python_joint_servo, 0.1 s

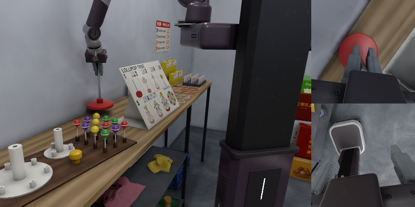R joints 13 23 14 131 0 12 -13, 330 -248 323, 0 0 -100, 0 -100 0, 94. L joints 54 58 15 80 -117 -29 58, 427 533 219, 45 -10 -89, -19 -98 1, 14. Torso joints 979. Base. Camera -768 512 401, 93 -22 -28, -22 -98 3
right.servo_j([0.229, 0.397, 0.248, 2.289, 0.006, 0.209, -0.234])
right.gripper.move(0.094)
left.servo_j([0.943, 1.015, 0.270, 1.399, -2.047, -0.498, 1.013])
left.gripper.move(0.014)
torso.move(0.979)
base.move(0.000, 0.000, 0.000)

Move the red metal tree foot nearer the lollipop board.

right.servo_j([0.232, 0.398, 0.250, 2.289, 0.009, 0.205, -0.241])
left.servo_j([0.946, 0.989, 0.277, 1.422, -2.041, -0.495, 1.002])
left.gripper.move(0.000)
